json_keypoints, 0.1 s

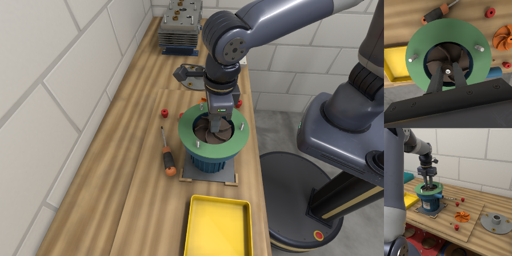R 392 383 198, 1 1 -100, 57 -82 0, 24. Base. Camera 262 693 596, 33 -52 -78, -85 -53 0
{"arm": {"points": [391.8, 382.2, 318.2, 379.9, 401.2, 198.3, 405.0, 365.2, 198.2]}, "base": [0.0, 0.0, 0.000]}

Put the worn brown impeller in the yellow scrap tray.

{"arm": {"points": [391.3, 382.3, 320.6, 386.3, 391.5, 200.6, 397.7, 375.1, 200.5]}}
